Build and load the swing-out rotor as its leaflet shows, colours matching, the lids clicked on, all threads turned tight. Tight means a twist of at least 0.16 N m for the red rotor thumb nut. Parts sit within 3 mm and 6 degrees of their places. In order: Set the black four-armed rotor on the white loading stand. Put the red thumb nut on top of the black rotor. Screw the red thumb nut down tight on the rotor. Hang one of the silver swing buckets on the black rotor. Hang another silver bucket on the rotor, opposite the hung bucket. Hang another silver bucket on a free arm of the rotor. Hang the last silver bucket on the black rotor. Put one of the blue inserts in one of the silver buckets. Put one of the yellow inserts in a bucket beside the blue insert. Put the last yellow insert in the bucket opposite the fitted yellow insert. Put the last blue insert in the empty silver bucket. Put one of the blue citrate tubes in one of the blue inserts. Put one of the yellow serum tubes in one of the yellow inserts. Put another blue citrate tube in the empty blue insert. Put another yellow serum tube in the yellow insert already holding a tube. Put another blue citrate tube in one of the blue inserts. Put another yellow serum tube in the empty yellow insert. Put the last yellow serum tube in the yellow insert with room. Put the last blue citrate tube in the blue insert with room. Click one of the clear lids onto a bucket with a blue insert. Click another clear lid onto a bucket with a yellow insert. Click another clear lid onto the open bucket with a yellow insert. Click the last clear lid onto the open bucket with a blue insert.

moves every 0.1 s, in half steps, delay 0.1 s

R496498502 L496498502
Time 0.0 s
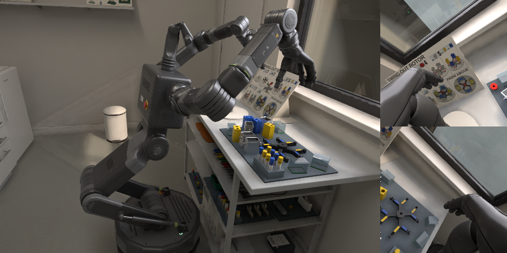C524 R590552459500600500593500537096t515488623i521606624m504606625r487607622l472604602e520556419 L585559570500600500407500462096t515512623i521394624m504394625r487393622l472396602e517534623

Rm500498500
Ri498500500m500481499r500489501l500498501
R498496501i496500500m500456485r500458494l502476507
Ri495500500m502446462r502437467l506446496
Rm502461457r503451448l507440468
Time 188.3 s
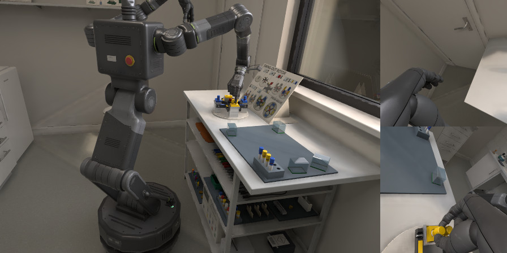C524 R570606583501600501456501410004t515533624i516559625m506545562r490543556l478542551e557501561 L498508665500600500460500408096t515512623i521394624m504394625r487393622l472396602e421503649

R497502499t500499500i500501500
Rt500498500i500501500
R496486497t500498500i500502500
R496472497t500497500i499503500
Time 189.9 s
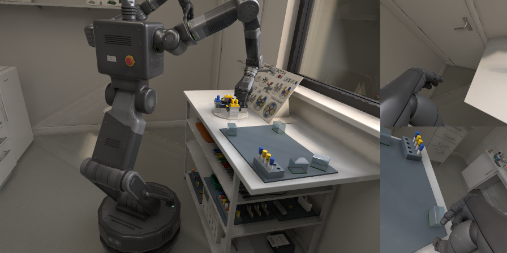C524 R573599533500600501447501415014t515527624i515567626m507543573r490541566l479540559e553487523 L497508664500600500460500408096t515512623i521394624m504394625r487393622l472396602e421504649

R509496350498510501500
R508494348497510499500
R509496350497510499500
R507496351497510499500
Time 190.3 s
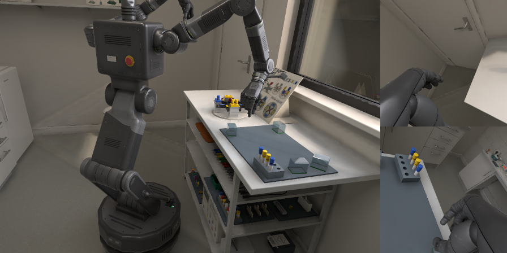C524 R575599503500600501441501419014t515527624i515567626m507543574r490541566l479539560e549485514 L498508664500600500460500408096t515512623i521394624m504394625r487393622l472396602e421504649

R508498352498510501500
R507502351497510499500
R508510352497510499500
R507516351497510499500
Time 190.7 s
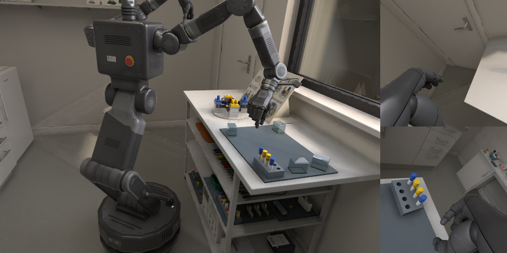C524 R576600474500600501435501424014t515527624i515567626m507543574r490541566l479539560e548489506 L497508664500600500460500408096t515512623i521394624m504394625r487393622l472396602e421504649

R508520357500508500500
R505522369500508500500
R505522396497506499500
R504518424497506499500
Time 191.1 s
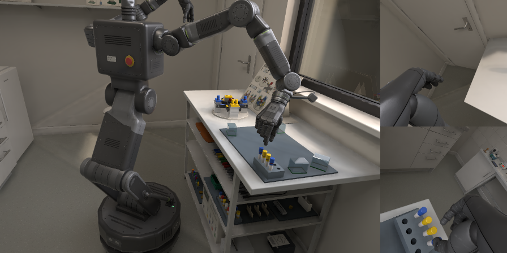C524 R578605446499600501431501428014t515527624i515567626m507543574r490541566l479539560e551502498 L497508664500600500460500408096t515512623i521394624m504394625r487393622l472396602e421504649

R503512458
R500506482
hold
L497500504
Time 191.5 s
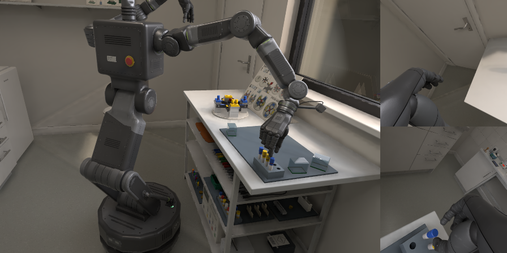C524 R579608438500600501429500429014t515527624i515567626m507543574r490540566l479539560e552508497 L497508664500600500460500408096t515512623i521394624m504394625r487393622l472396602e421504649

hold
hold
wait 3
R498496505
hold
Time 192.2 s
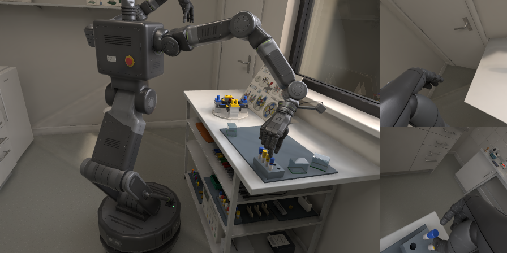C524 R579608438500600500429500429014t515527624i515567626m507543574r490541566l479539560e552508497 L497508664500600500460500408096t515512623i521394624m504394625r487393622l472396602e421504650

hold
hold
R499502503
R499506503
R498512501
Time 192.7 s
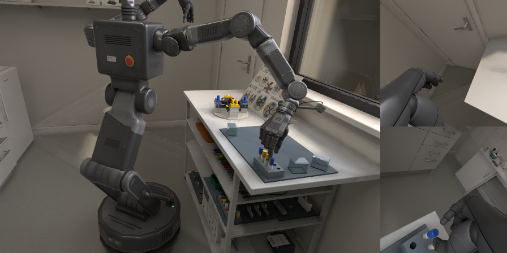C524 R579608438500600500429500429014t515527624i515567626m507543574r490541566l479539560e552508497 L497508664500600500460500408096t515512623i521394624m504394625r487393622l472396602e421504649

R498516501t500503500i500496500
R499520503t500505500i500494500
R497520504i500494500
R496514502t500504500i501493500
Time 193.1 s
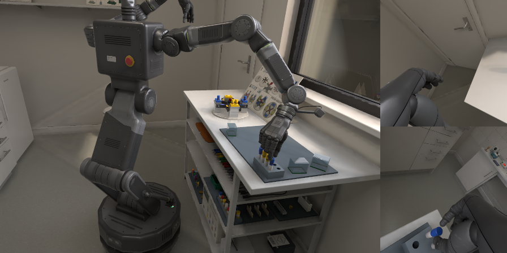C524 R579613438500600500429500429006t515531624i515561626m507543574r490541566l479539560e553512497 L497508664500600500460500408096t515512623i521394624m504394625r487393622l472396602e421504649

R496508502t500504500i501494500
R499502503t500501500i500497499
Rt501505498i501494497m500500499r500500499l500500499
Rt501510497i501490496m500500497r500500497l501500497
